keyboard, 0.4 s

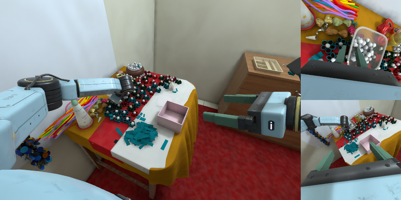R 181 240 230, -63 49 60, 74 13 66, 110. L -216 513 558, -49 78 39, 41 -19 89, 30. Camera 584, 0 68 73, 100 0 0

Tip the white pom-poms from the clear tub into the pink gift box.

L> r1 x28
